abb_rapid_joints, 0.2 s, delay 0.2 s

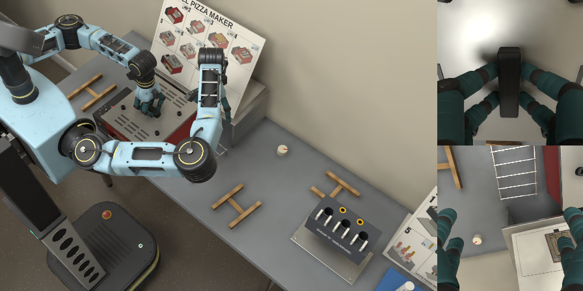R joints 116 64 -105 104 103 -96 -37, 458 -302 1151, 0 0 -100, 23 97 0, 110, tips 18 -63 131, 19 63 131, -19 63 131, -19 -63 131. L joints 80 4 -84 92 81 -95 -93, 386 -78 1033, -2 -1 -100, 100 0 -2, 15, tips 19 15 130, 19 -16 131, -19 -16 131, -19 15 131. Torso joints 790. Base. Camera -169 -866 2237, 41 35 -84, 66 -76 1
T_ROB_R: MoveAbsJ [116.2,64.0,-104.7,104.3,102.8,-95.8,-37.4], vmax, fine, tool0;
T_ROB_R: g_MoveTo 109.9;
T_ROB_R: Set_thumb [18.2,-63.1,131.2];
T_ROB_R: Set_index [18.6,63.1,131.1];
T_ROB_R: Set_middle [-18.6,63.2,131.3];
T_ROB_R: Set_ring [-18.6,-62.9,131.1];
T_ROB_L: MoveAbsJ [80.0,3.9,-84.5,91.7,81.0,-94.6,-92.9], vmax, fine, tool0;
T_ROB_L: g_MoveTo 14.5;
T_ROB_L: Set_thumb [18.8,14.5,130.1];
T_ROB_L: Set_index [18.6,-16.2,130.8];
T_ROB_L: Set_middle [-18.6,-16.1,131.2];
T_ROB_L: Set_ring [-18.6,14.7,130.7];
Set_torso [790.0];
Set_base [0.0,0.0,0.0];

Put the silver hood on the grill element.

T_ROB_R: MoveAbsJ [116.2,64.0,-104.7,104.4,102.9,-95.8,-37.4], vmax, fine, tool0;
T_ROB_R: g_MoveTo 109.7;
T_ROB_R: Set_thumb [18.3,-63.1,131.2];
T_ROB_R: Set_index [18.6,63.4,131.3];
T_ROB_R: Set_middle [-18.6,63.1,131.5];
T_ROB_L: MoveAbsJ [79.2,3.9,-85.2,91.6,80.2,-93.9,-92.5], vmax, fine, tool0;
T_ROB_L: g_MoveTo 0.4;
T_ROB_L: Set_thumb [18.7,-17.4,110.2];
T_ROB_L: Set_index [18.6,29.7,91.8];
T_ROB_L: Set_middle [-18.6,31.8,91.2];
T_ROB_L: Set_ring [-18.6,-30.2,92.9];
Set_base [-0.1,-0.1,0.0];
